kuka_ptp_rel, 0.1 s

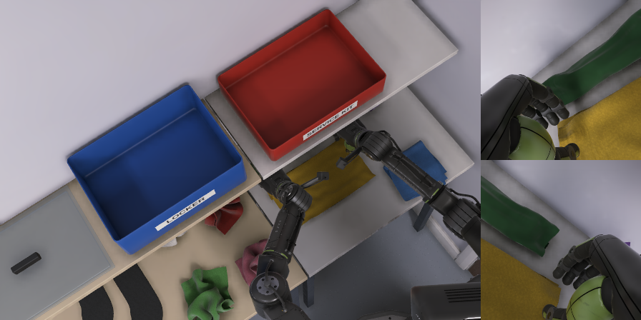R joints 36 16 -23 68 14 -58 18, 644 -224 47, 7 0 -100, 100 -2 7, 33, tips 15 22 124, 21 70 125, 4 70 125, -12 70 122, -27 72 109. L joints 69 5 -96 54 36 -51 72, 645 9 47, 7 0 -100, -100 0 -7, 32, tips 15 -23 124, 21 -70 126, 4 -70 125, -13 -71 122, -28 -72 109. Torso joints 471. Base. Camera 50 321 1932, 36 -13 -92, -55 -83 -10

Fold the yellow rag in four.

R: PTP_REL {A1 -1.19, A2 1.46, A3 0.63, A4 3.19, A5 1.01, A6 -2.11, A7 -0.11}
R: GRIP(31.9)
L: PTP_REL {A1 0.88, A2 2.53, A3 -0.42, A4 4.70, A5 0.29, A6 -1.89, A7 1.16}
L: GRIP(31.1)
